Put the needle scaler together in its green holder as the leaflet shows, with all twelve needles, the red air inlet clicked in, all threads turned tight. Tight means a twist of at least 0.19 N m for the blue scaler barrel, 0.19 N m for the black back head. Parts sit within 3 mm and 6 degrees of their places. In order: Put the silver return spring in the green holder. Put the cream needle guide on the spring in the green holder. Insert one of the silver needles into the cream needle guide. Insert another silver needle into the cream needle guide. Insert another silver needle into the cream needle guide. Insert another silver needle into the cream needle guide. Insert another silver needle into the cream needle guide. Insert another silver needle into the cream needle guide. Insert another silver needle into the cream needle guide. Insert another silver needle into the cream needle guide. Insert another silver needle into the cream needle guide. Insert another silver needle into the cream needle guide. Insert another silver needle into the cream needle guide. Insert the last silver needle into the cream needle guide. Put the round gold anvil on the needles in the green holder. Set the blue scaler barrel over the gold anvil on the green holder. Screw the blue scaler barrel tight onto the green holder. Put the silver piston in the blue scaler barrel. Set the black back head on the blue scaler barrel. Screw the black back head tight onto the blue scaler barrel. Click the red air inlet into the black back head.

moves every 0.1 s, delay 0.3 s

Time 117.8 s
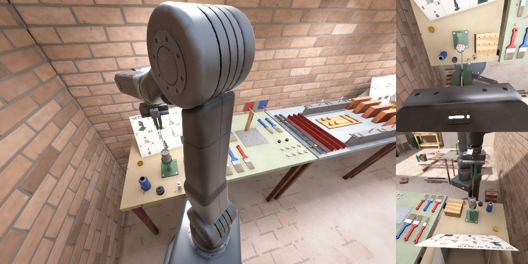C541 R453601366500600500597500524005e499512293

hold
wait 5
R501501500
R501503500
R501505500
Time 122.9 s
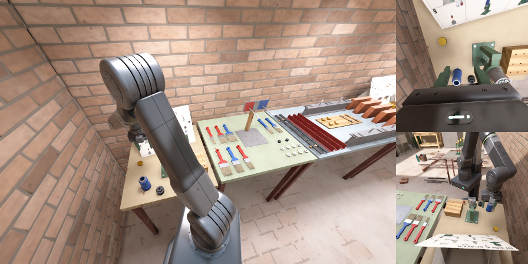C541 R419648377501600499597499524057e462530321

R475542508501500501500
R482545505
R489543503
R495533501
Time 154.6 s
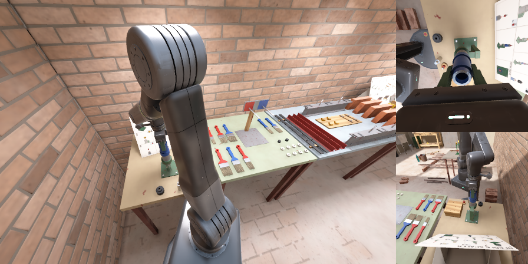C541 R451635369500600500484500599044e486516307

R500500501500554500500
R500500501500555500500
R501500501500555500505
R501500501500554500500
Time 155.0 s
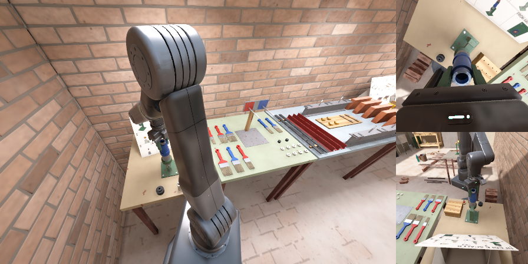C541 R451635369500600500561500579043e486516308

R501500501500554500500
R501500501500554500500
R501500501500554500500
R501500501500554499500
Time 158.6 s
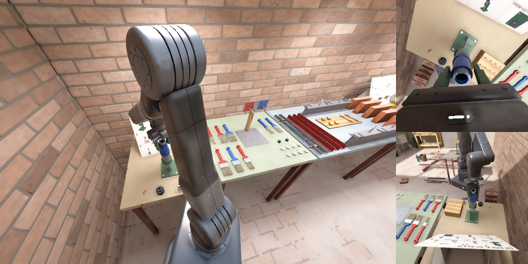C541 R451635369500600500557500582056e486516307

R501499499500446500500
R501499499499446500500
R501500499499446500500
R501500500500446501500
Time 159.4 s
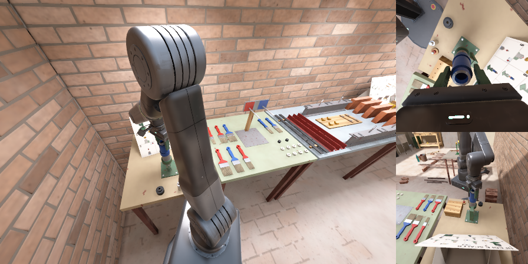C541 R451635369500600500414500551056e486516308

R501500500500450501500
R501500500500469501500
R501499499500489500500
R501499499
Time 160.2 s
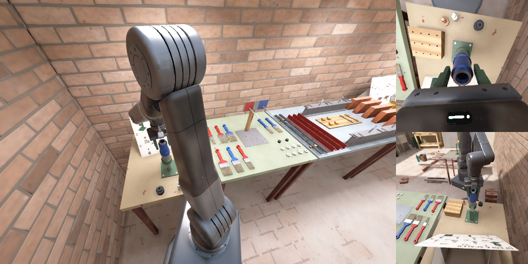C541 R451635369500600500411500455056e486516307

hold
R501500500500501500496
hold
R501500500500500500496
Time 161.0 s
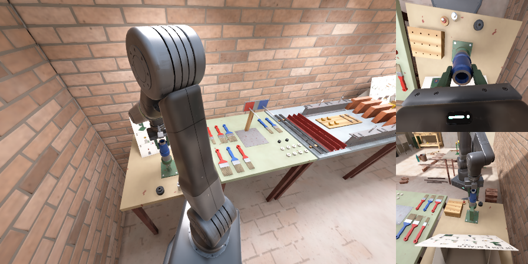C542 R451635369500600500410500456045e485517308

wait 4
R502499498
hold
hold
R502499498500522500500
R502499498501544500500
R502499498501551500500
R501499498500552500505
R501499499500553500500
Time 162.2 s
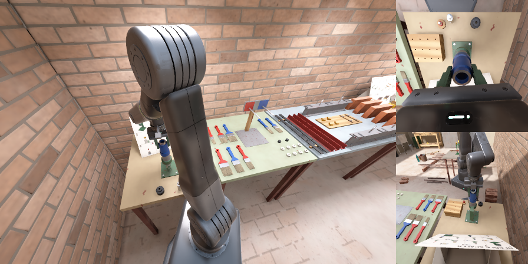C542 R451635369500600500403500477045e486516307

R501499499500553500500
R501499499500552500500
R501499499500552500500
R501499499500553500500
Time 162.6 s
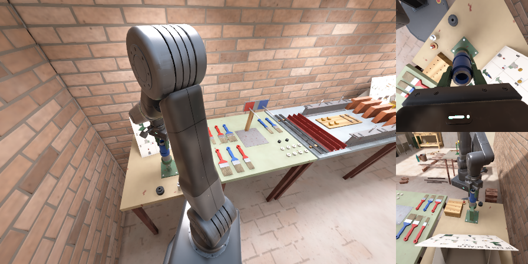C541 R451635369500600500415500552045e486516307

R501499499500553500500
R501499499500552500500
R501499499500552500500
R501499499500552500500
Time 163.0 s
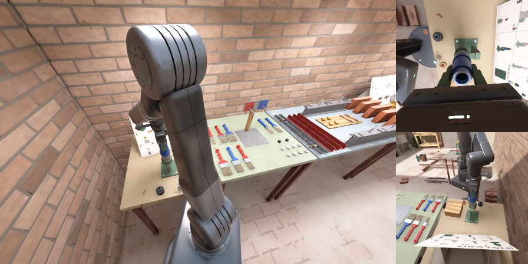C542 R451635369500600500478500597045e486516307

R501499499500552500500
R501499499500552500500
R501499500500552500500
R501499500500552500500
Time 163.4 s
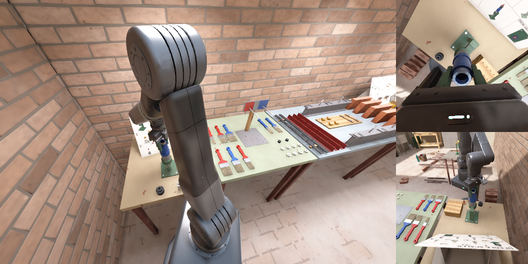C542 R451635369500600500553500585045e486516307

R501499500500552500500
R501499500500552500500
R501499500500552500500
R501499500500553500500
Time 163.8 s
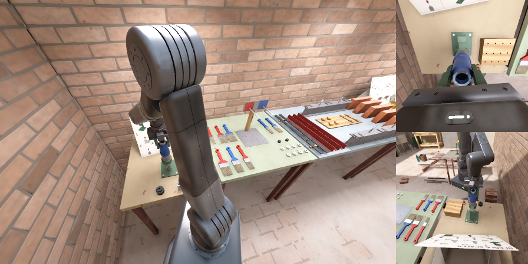C541 R451635369500600500598500522045e486516307

R501499500500553500500
R501499500500552499500
R501499500500552499500
R501499499500552499500
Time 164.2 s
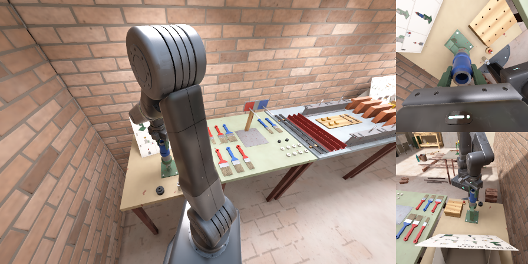C541 R451635369499600500584500446045e486516307

R501499499500552500500
R501499499500552500505
R502499499500549500500
R502499499500531500500
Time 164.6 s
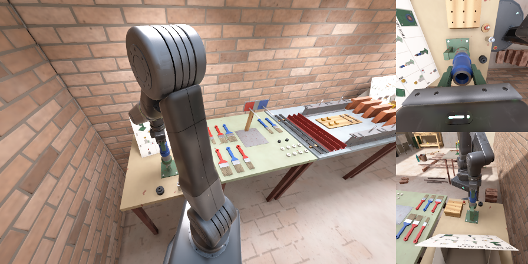C541 R451635369500600500521500402042e486516307

R501499499500495500505
R501499499500486500505
hold
hold
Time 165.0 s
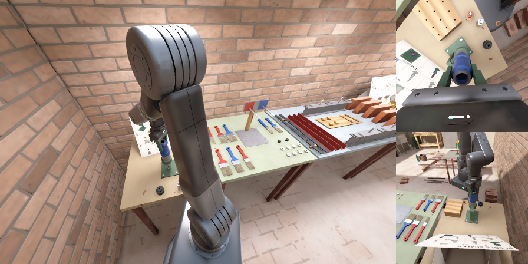C541 R451635369500600500470500405045e486516307

R500500500500500500505
R500500500500500500512
hold
hold
hold
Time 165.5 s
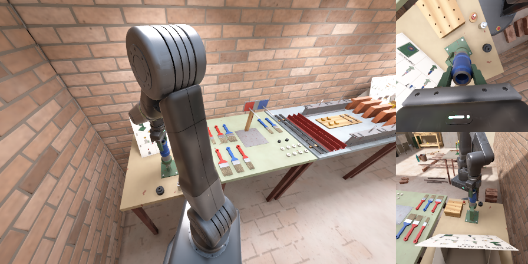C541 R451635369500600500480500402044e486516307

hold
R501499499
R501499499500499500500
R501499499500490500500
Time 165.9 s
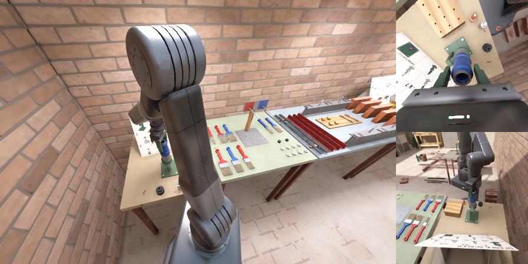C541 R451635369500600500480500402056e486516307

R501500500500481500500
R501500500500485500500
hold
hold
R500499499500500500496
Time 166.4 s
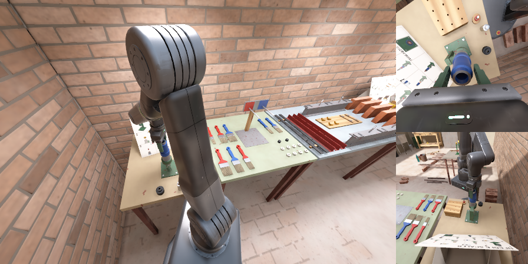C541 R451635369500600500494500400056e486516307

hold
R501499500500500501496
hold
R501500499500500500496
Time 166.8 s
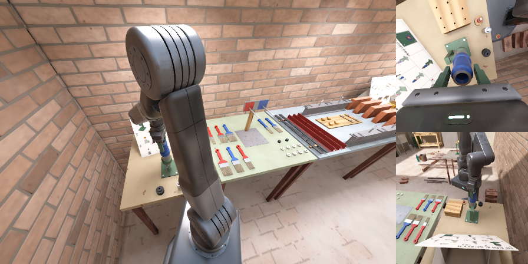C541 R451635369500600500499500400056e485516307

R501500499
hold
hold
R501499500500500500496
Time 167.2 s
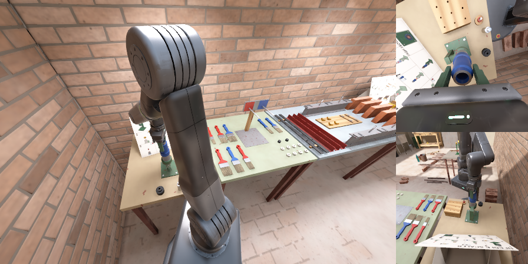C541 R451635369500600500500500400052e486516307

hold
R501499500500500500496
hold
R501499500500501500496
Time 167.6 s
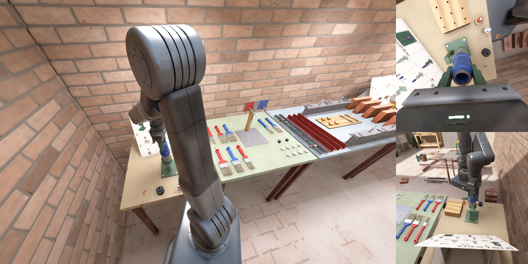C541 R451635369500600500500500400044e486516308

R501499500500509500500
R501499500500519500500
R500500500500524500500
R501500500500525500505
R501500500500526500505
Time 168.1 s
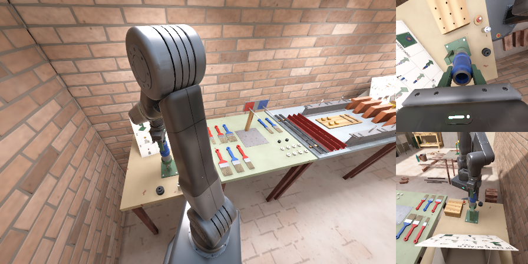C541 R451635369500600500494500400043e486516307

R501500500500526500505
R501499500500518500505
hold
hold
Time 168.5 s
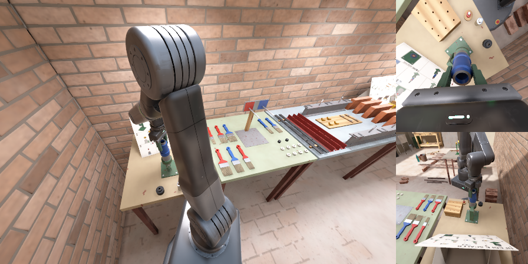C541 R451635369500600500461500408046e486516308

hold
hold
hold
hold
hold
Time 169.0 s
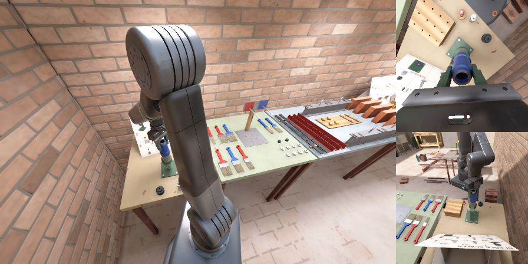C541 R451635369500600500447500415046e486516308

hold
R501500500500501500510
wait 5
R501484499
R502469499500499500477
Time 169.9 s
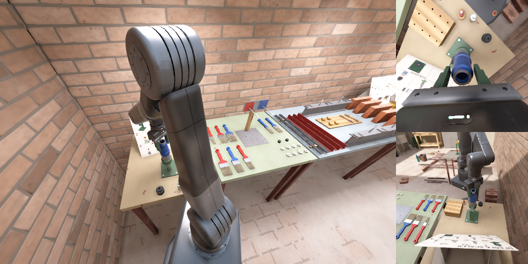C541 R451635369500600500447500416056e485517308

R503464497500496501500
R504468494500493500500
R510478486500488500500
R516489477500484500500
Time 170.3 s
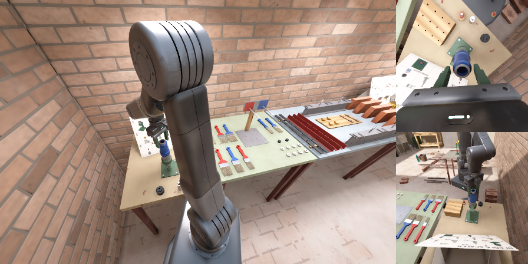C541 R451627369500600500448500415056e488515304

R519500472500482500500
R519509471500482500500
R518516473500482500500
R517521476500481500500
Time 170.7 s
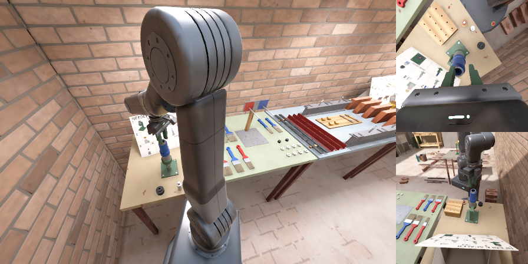C541 R456619362500600500465500406033e496512296

R515525478499481500500
R513527480499482500500
R512530483500482500500
R511532485500482500500
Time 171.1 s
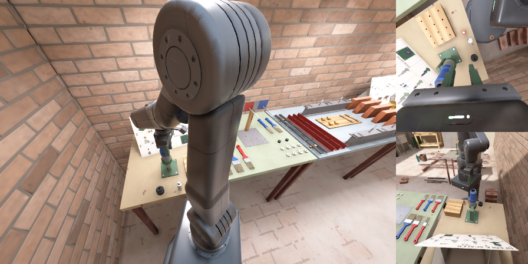C541 R463627351500600501494501400033e502511289

R509533488500481500500
R507533490500481500500
R506534491500482500500
R505535493500482500500
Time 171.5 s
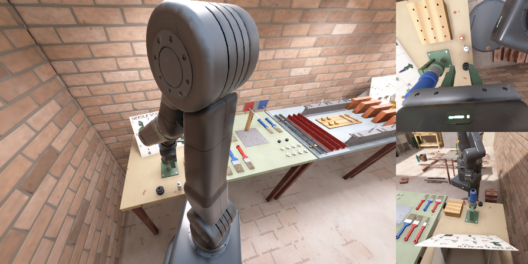C541 R468640343500600500521500402033e500511291

R504536495500483500500
R503536496500486500500
R502530498500492501500
R501522499
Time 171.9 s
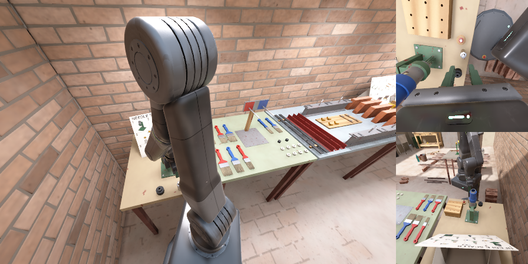C541 R470656340500600500548500412033e489514300

R501512500
R501505500
hold
hold
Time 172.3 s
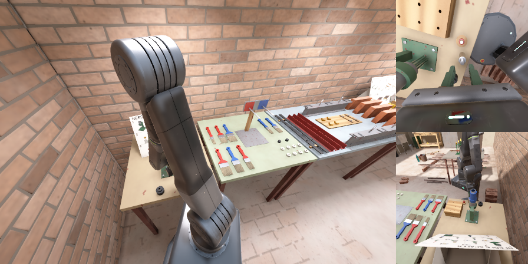C541 R471668339500600500557500418033e476520312

hold
hold
hold
R500500500
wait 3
R501510499
R501519499
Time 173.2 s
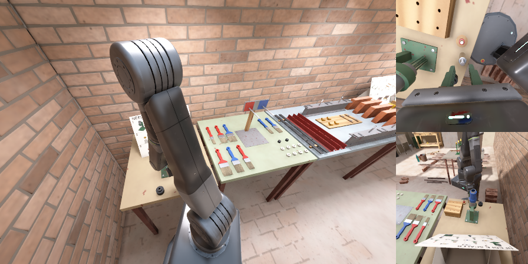C541 R471669339500600500556500417033e475521314

R501521499
R501517499
R501509499
R501502500
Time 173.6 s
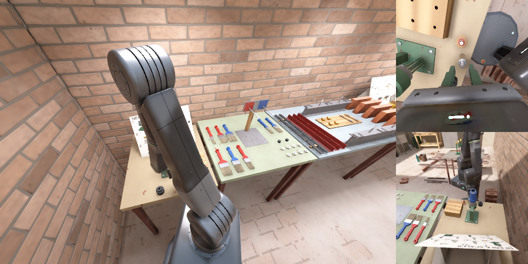C541 R471674339500600500556500417033e470524318

hold
R501499500500500500467
hold
R501500499
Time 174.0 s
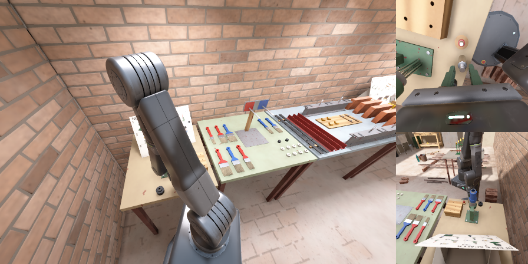C541 R471678339500600500556500417033e466528322

hold
hold
hold
hold
hold
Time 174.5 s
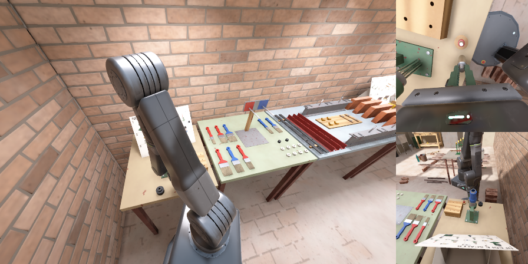C541 R471678339500600500556500417013e466528322

R501486500500499500500
R501472500500496500500
R501463500500491500500
R500459500500486500500
R499457502500483500500
R499458502500482500500
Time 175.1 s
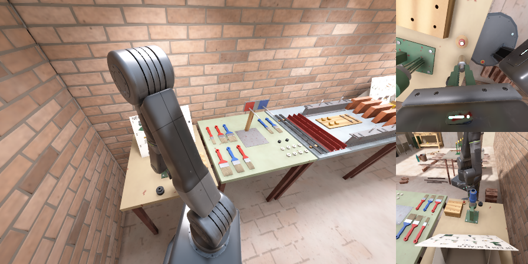C542 R471672339500600500559500419013e472523316

R498459503500483500500
R497459504500483500500
R497459506500483500500
R496459507500483500500
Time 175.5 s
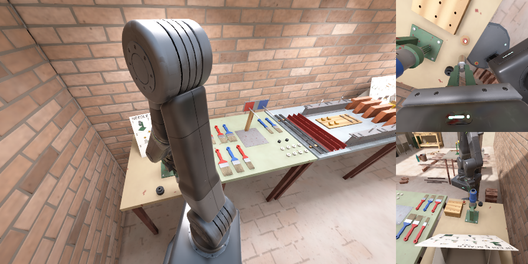C541 R471654339500600500576500435013e490514300

R495459508500483500500
R494460509500483501500
R493461511500483501500
R492462512500483500500
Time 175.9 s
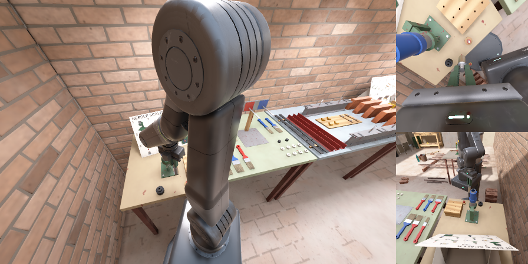C541 R469636342500600500590500457013e503511287

R491463515500483500500
R489464517500483500500
R487467520500483500500
R485470523500483500500
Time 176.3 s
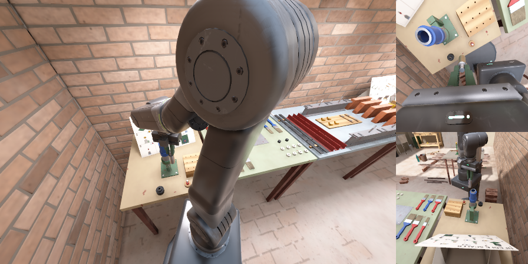C541 R466618346500600500598500482013e510511281

R482476527500483500500
R481483530500484500500
R482495528500490500500
R485505523501496501500
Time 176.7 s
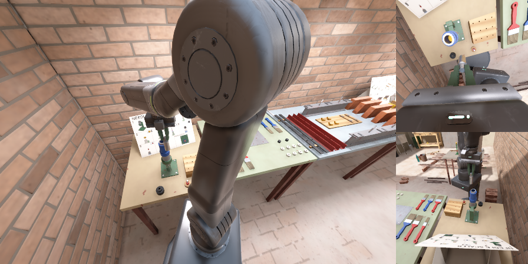C541 R460604355500600500600500508013e507511284

R491511514
R497512506500500500500
R500509501
R500504500
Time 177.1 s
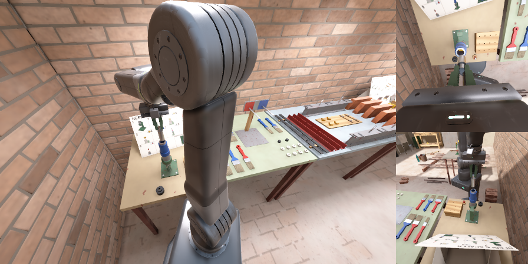C542 R452601367500600500597500524013e499512293

hold
hold
hold
hold
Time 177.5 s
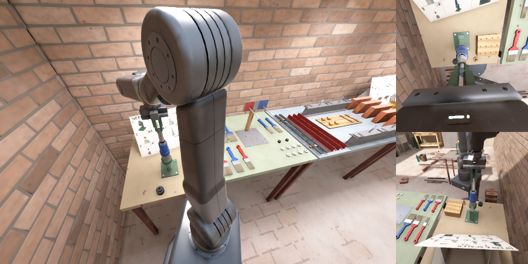C541 R451605369500600500597500524013e496512296

hold
R502500500
R502501500
R501503500
R501504499
R501505499
R501503499
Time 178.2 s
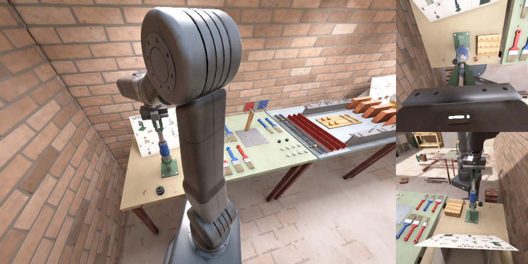C541 R451606369500600500597500524013e496512296

hold
hold
R501510499
R501521500
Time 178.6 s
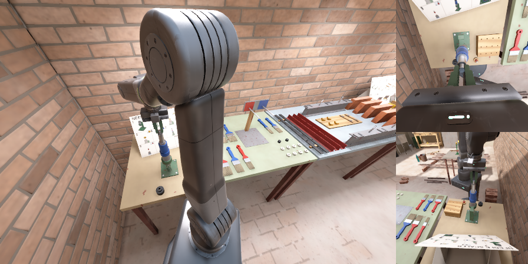C541 R451608369500600500597500524013e496513297

R501527500
R501527499
R501523499
R501517500500500500512
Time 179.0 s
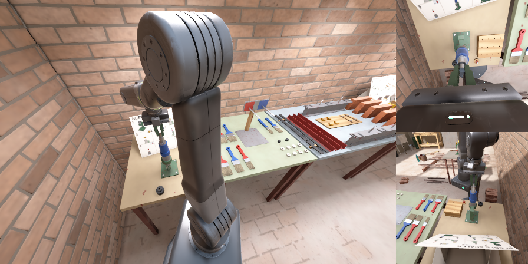C541 R451615369500600499597500524013e494513298

R501509500
R501502499
hold
hold
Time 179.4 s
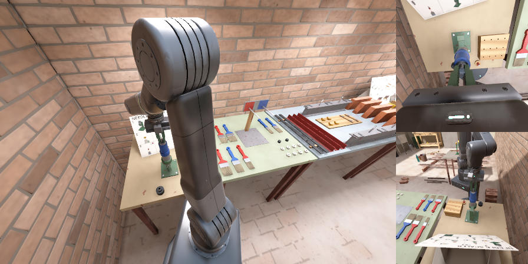C541 R451624369500600499597500524013e490514302

hold
R501488499500500500540
R500479496
R498482486
R495493476
